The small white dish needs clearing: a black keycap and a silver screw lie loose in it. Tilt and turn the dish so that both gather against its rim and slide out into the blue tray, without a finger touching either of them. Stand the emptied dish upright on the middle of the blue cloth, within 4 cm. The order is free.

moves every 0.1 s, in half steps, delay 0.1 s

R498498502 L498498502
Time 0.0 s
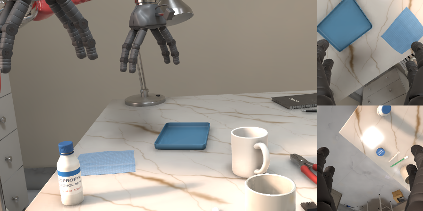C514 R456516405500600500575500566126t518426647i518574647m482574647r482426647e376469388 L494535500500600500425500434126t518574647i518426647m482426647r482574647e471475579

Le502510500
Le506526501
R500496500 Le508536501
L500498500t500499500i500501500m500501500r500499500e508538501
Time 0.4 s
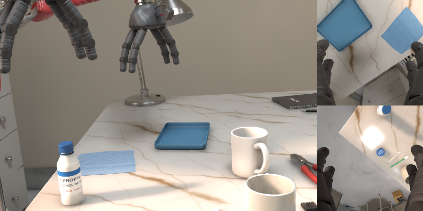C514 R456516405500600500575500566126t518426647i518574647m482574647r482426647e376469388 L494535500500600500425500434126t518574647i518426647m482426647r482574647e471479579

L507504489496500498500t500495500i500505500m500505500r500495500e513548493
L515512471492502495500t500492500i500508500m500508500r500492500
L521520464490504495500t500490500i500510500m500510500r500490500
L536534459485504493500t500490500i500510500m500510500r500490500e514596475
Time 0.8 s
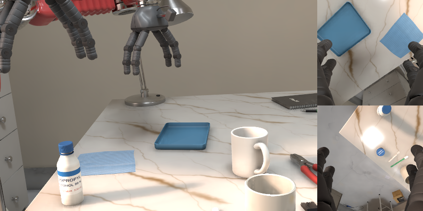C514 R456516405500600500575500566126t518426647i518574647m482574647r482426647e376469388 L496537496502600496424499435119t518568647i518432647m482432647r482568647e474490577

L555546453477504488500t500492500i500511500m500511500r500489500e503558486
L564552460475504486500t500494500i500511500m500511500r500489500e496530500
L565550474475504486500t500495500i500510500m500510500r500490500e487532513
L568548486475504486500t500494500i500504500m500504500r500496500e481546514
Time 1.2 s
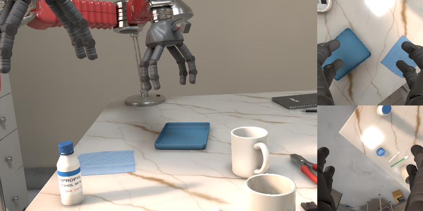C514 R456517405500600500575500566126t518426647i518574647m482574647r482426647e376469388 L510548486510597479422494438094t518557647i518447647m482447647r482553647e475507574

L575550497472504481500t500493500i500503500m500503500r500497500e470570515
L582554505470504477500t500497501i500511500m500511500r500489500e461590514
L585556516468504477500t500503500i500501500m500501500r500499500
L583552520468504477500t500501500
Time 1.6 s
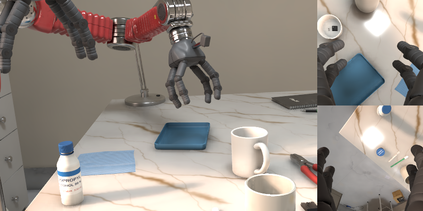C514 R456517405500600500575500566126t518426647i518574647m482574647r482426647e376469388 L525558486520590461419493441082t518551647i518453647m482453647r482547647e470519576

L576550521468502475500t500499499i500499500m500499500r500501500
L572546521470502473500t500496500i500498500m500498500r500502500
L563540518470504473500t500497500
L559536515470504473500
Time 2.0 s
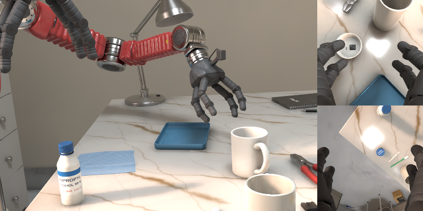C514 R456516405500600500575500566126t518426647i518574647m482574647r482426647e376469388 L543569490534572440416494446084t518550647i518451647m482451647r482549647e459539576

L551532511470502473500
L544526506472500473500
L532520503478500478500
L520510500484502482500
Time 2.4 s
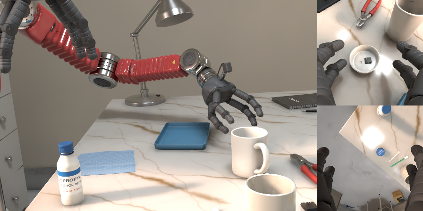C514 R456516405500600500575500566126t518426647i518574647m482574647r482426647e376469388 L553575491544552427415499447084t518550647i518450647m482450647r482550647e453550571

L508504499
hold
hold
hold
hold
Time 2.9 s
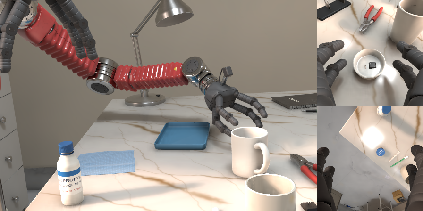C514 R456516405500600500575500566126t518426647i518574647m482574647r482426647e376469388 L554576491546547425415500448084t518550647i518450647m482450647r482550647e452552569

hold
L498494500498500500500
hold
L498496502
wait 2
L506510497
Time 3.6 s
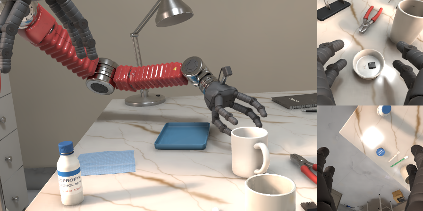C514 R456516405500600500575500566126t518426647i518574647m482574647r482426647e376469388 L554576491546547424414500448084t518550647i518450647m482450647r482550647e452552569

L513524491t500499500i500501500m500501500r500499500
L513534487502500500500i500499500m500499500r500501500
L509534489t500496500i500505500m500505500r500495500
L503524492t500499500i500501500m500501500r500499500
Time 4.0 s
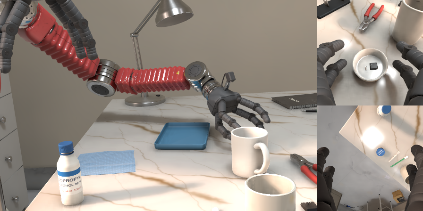C514 R456516405500600500575500566126t518426647i518574647m482574647r482426647e376469388 L556580489546547424414500448083t518549647i518450647m482450647r482550647e453553566

L502514496t500496500i500504500m500504500r500496500
Lt500494500i500505500m500505500r500495500
Lt500491500i500509500m500509500r500491500
Lt500502500i500501500m500501500r500499500
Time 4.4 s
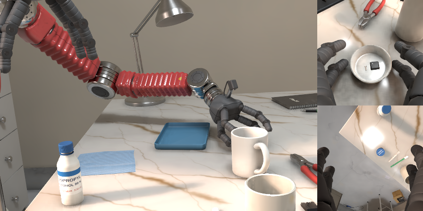C514 R456516405500600500575500566126t518426647i518574647m482574647r482426647e376469388 L557585488546547425414500448075t518545647i518454647m482454647r482546647e454555564

Lt500497499i500508499m500508499r500492499
Lt500492499i500514498m500514498r500486498
Lt500489499i500516498m500516498r500484498
L498492502r500485498
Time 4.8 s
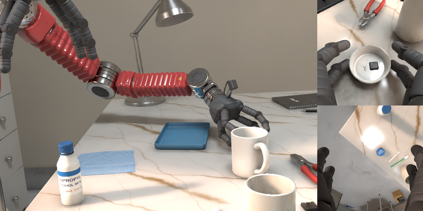C514 R456516405500600500575500566126t518426647i518574647m482574647r482426647e376469388 L557585488546547425414500448061t518540646i518463646m482460647r482540647e454555564

L498474502498500500500t500502500i500494501m500503500r500497500
L498456502500502500500r500496500e505490509
L496450504508512505500m500504500r500495500
L491456507517522510500m500505500r500494500
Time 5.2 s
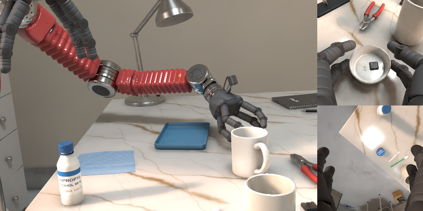C514 R456516405500600500575500566126t518426647i518574647m482574647r482426647e376469388 L557580488545547424414500449053t518536646i518467646m482460647r482541647e454553565

L487460511521528510500m500506500r500493500
L483468514523530510500m500507500
L478472516525530508500m500508499r500492499
L476476518525530508500m500509499
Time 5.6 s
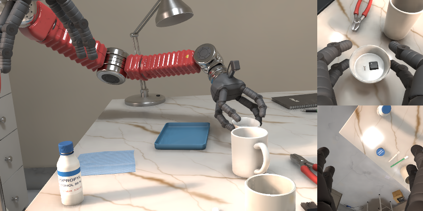C514 R456516405500600500575500566126t518426647i518574647m482574647r482426647e376469388 L553572491526562426405500467058t518537646i518463646m482459647r482540647e464540569

L474480520526532506500r500491499
L472484522526532504500m500510499
L470490521524530502500r500490499
L470492521524530502500m500511499
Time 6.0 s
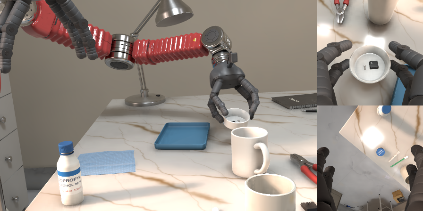C514 R456516405500600500575500566126t518426647i518574647m482574647r482426647e376469388 L548570494509575434401500487058t518537646i518463646m482460647r482540647e469532569

L470496523526530500500r500489499
L468496523526530498500m500512499r500488499
L466500523526530498500
L466500525526530496500m500513498r500487498
